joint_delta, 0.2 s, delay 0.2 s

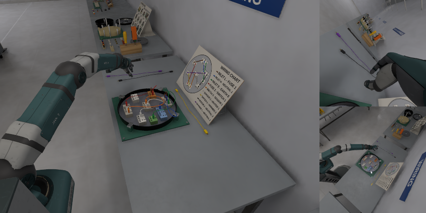R joints 28 64 50 12 -20, 795 -381 151, 19 -32 -93, 95 -19 26, 14, tips 15 26 124, 15 67 126, 7 43 74. Torso joints 625. Base. Camera -276 -321 766, 75 -17 -65, -22 -98 0

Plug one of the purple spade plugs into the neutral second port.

R500495508497500499t500500500i500500500m500500500 B616504542
